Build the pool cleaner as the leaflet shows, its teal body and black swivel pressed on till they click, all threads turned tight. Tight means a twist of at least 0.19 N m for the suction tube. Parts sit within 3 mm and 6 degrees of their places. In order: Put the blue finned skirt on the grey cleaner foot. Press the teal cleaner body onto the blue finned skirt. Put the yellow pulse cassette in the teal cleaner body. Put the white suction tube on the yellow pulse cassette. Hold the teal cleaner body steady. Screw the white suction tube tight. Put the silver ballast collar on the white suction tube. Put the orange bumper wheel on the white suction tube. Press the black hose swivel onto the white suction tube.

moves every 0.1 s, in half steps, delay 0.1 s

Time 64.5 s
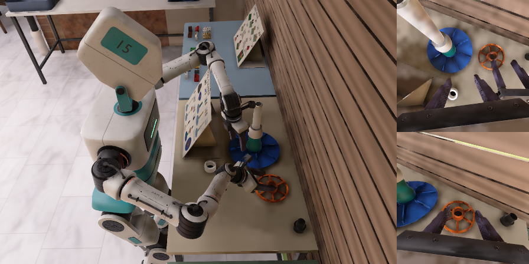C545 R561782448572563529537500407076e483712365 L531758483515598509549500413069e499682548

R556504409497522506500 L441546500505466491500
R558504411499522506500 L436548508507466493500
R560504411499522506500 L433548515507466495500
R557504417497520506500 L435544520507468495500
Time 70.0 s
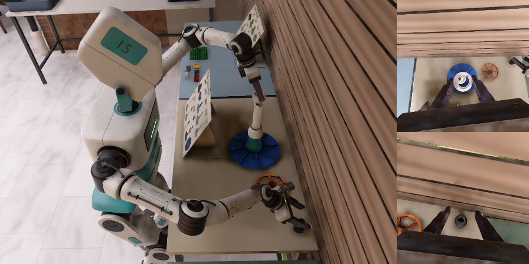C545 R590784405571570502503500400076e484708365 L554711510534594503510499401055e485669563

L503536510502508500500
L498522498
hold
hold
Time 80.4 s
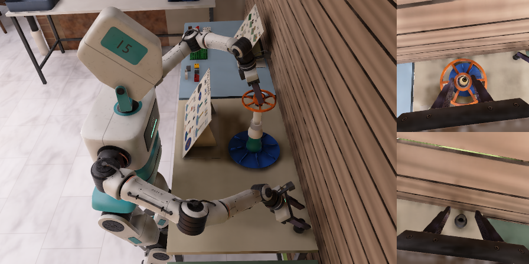C545 R590784405571571502503500400076e484708366 L555720515534594501503500400051e485676569

L500526498
L500530498e499506504
L500528500e497504506
L500536500
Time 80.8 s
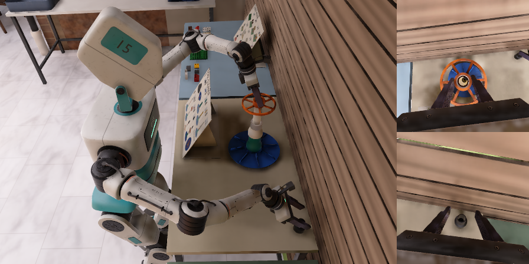C545 R590784405571571502503500400076e484708366 L556725514534594501503500400051e485678569

L500552500
L500564500
L500572500
L500572500
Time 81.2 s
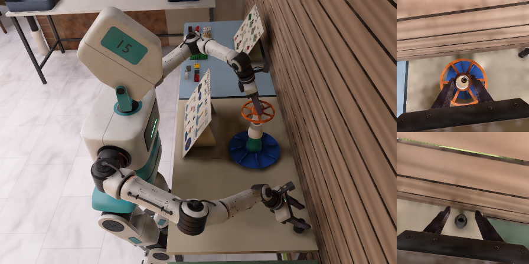C545 R590784405571571502503500400076e484708366 L556737514534594501503500400051e485682571

L500564500
L500548500
L500532500
L500516500
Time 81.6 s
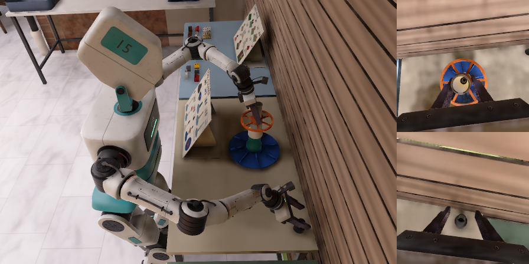C545 R590784405571571502503500400076e484708366 L556750514534594501503500400051e486687572

hold
hold
L500502500500500500529
hold
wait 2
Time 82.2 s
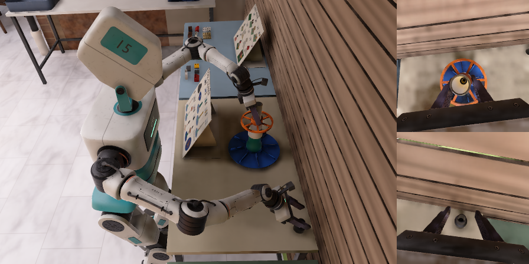C545 R590784405571570502503500400076e484708366 L556751514534594501503500400057e486688572

L500500500
hold
R498498500 L502496500
R482492502500496500500 L508482499
R463482505500492498500 L518466498
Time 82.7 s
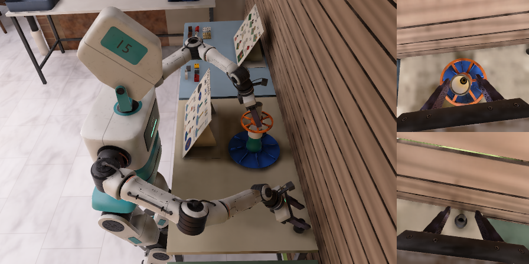C545 R590784405571571502503500400076e484707365 L556751514534594501503500400080e486688572

R442468511501488496500 L537448497500502498500
R429456521501482496500 L558440491501502496500e521472464
R423446530501478494500 L575456480501502492500e531474450
R420442538501476494500 L589478469502504488500e536492444
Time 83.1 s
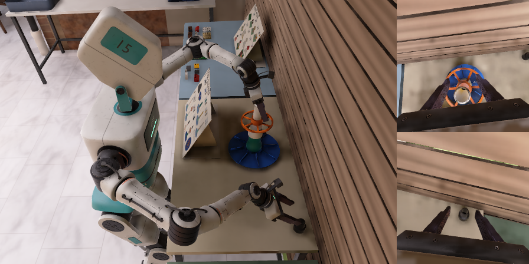C545 R578777408572569509513500401076e477703355 L564741513535594501502500400080e488684567

R422440544503476494500 L588514461500504484500
R425438549503476494500 L578544456500504482500
R433438550501478496500 L567562448500504482500
R440444545501480496500 L556568439498506482496
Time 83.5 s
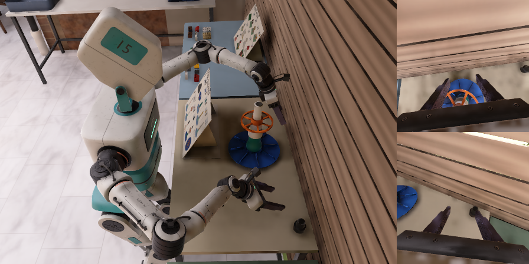C545 R561763417573564523530500405076e468697344 L582742505544590500499500400080e496685555

R453458536502484498500 L545570433498506482500
R468472526502490498500 L536568428498506482500
R486486514 L528568423498506482500
L525568421498504482500
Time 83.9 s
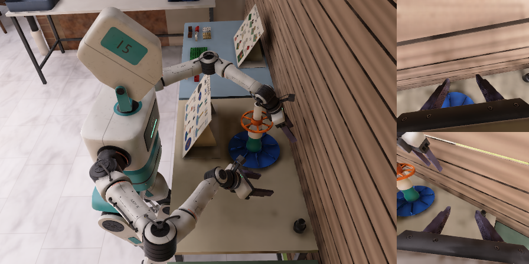C545 R550753425571562532541500409076e464693341 L593757491555583497495500400080e502693545

L519566418498504484500
R500500500 L515564417498506484500
L510560423498506486500
L507556428498504488500
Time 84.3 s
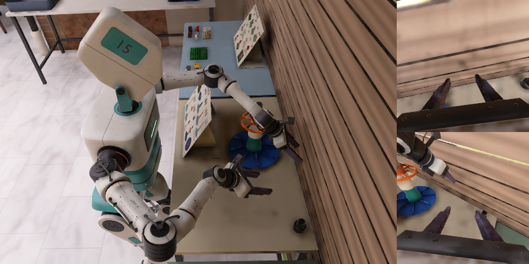C545 R550753426571562532541500409076e464693341 L598771473565576495492500400076e505702532

L506542442499504490500
L501530460499502492500
L501516480
hold
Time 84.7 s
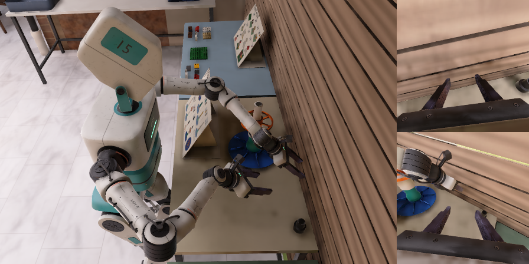C545 R550753426571562532541500409076e464693341 L599780461570571493490500401076e506709521

L500500500500502500500
L498500500
B500500499
B500500490
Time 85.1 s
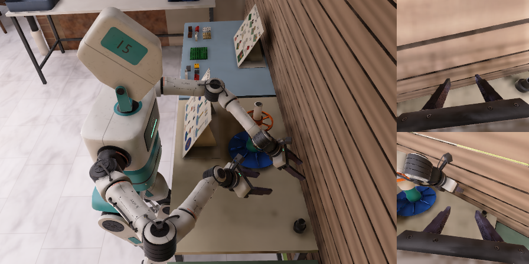C545 R550753426571562532541500409076e464693341 L599781460570571492489500401076e506710520

B500500474
R498500496 L498500496 B500500457
L499500494 B500500445
B500500439
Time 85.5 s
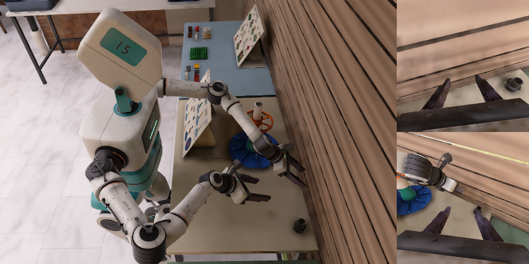C545 R546753415573562527534500406076e455693337 L598781446570571487482500402076e510710513

B500500439
L500500500 B500500445
B500500457
L500500502 B500500474
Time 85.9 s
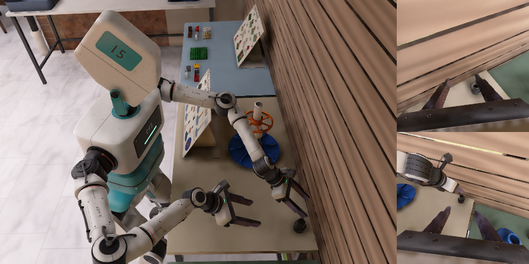C545 R535753391577562513516500401076e431693331 L592781411566571475464500407076e517710493

L503500504
R503500504 L503500506
hold
hold
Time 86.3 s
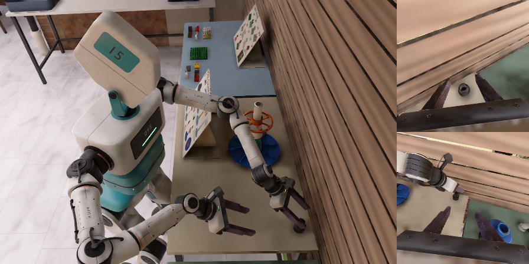C545 R532753385578562509512500401076e425693330 L589781403565571472460500408076e518710489

hold
R500500500 L500516502
L501536504500498500500
L498554502
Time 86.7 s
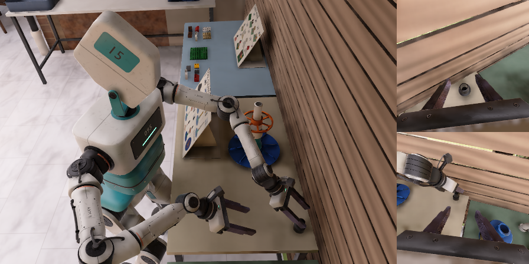C545 R532753385578562509512500401076e425693331 L589781404565571472460500408076e518711489

L498564500
L500562500
L500554500
L500540500
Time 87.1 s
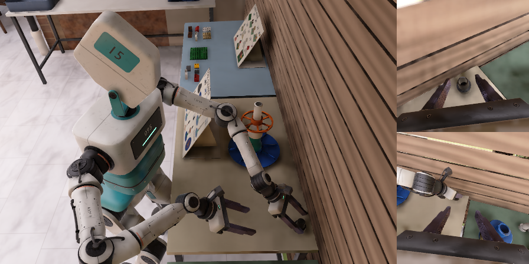C545 R532753385578562509512500401076e425693331 L589795404565571472461500408076e516718486

L498528500
L500514502
L500506500
hold
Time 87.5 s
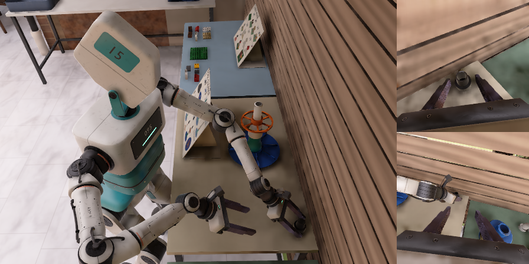C545 R532753386578562509512500401076e425693331 L589802404565571472461500408076e514722484

hold
L500498500500500500460
L500498500500500500460
L500500500500500500460
hold
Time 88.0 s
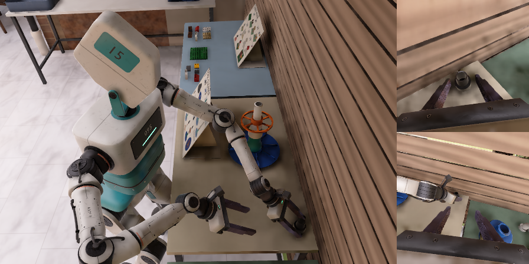C545 R532753386578562509512500401076e425693331 L589802404565571472461500408076e514722483

L500500500500500500460
L500500500500500500460
L500496500500500500490
L498480502500500500490
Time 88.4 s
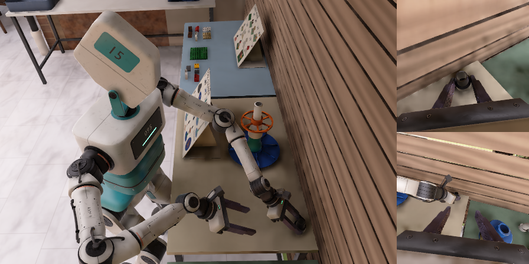C545 R532753385578562509512500401076e425693331 L589802404565571472461500408047e514723483

L497458509500500500490
L492438522
L483422533
L479414544
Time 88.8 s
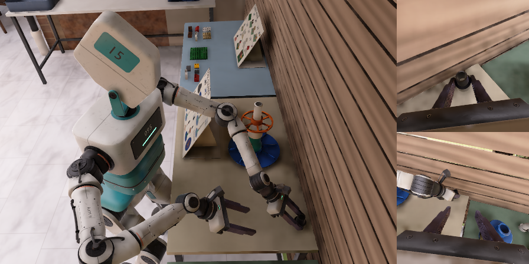C545 R532753385578562509512500401076e425693331 L588793407565570472461500408047e517717489

L476410549500502502500
L474410551
L475412553
L473414555
